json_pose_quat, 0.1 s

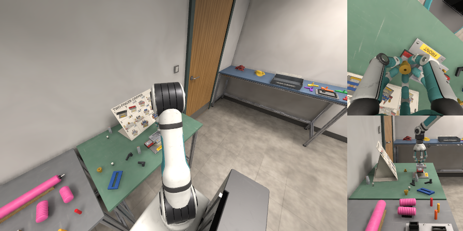R 448 -359 111, 0 1 -100, 47 88 0, 32, tips 0 -25 147, 23 -8 147, 14 19 146, -14 20 147, -23 -7 146. Base. Camera -7 116 771, 47 -62 -63, -80 -60 0
{"arm": {"position": [0.448, -0.359, 0.111], "rotation": [0.001, -0.240, -0.971, -0.002], "gripper": 0.032, "thumb": [0.000, -0.025, 0.147], "index": [0.023, -0.008, 0.147], "middle": [0.014, 0.019, 0.146], "ring": [-0.014, 0.020, 0.147], "little": [-0.023, -0.007, 0.146]}, "base": [0.000, 0.000, 0.000]}

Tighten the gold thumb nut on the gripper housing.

{"arm": {"position": [0.448, -0.358, 0.111], "rotation": [0.002, -0.257, -0.966, -0.003], "gripper": 0.026, "thumb": [0.000, -0.020, 0.147], "index": [0.017, -0.006, 0.146], "middle": [0.012, 0.016, 0.146], "ring": [-0.011, 0.015, 0.146], "little": [-0.019, -0.006, 0.146]}}
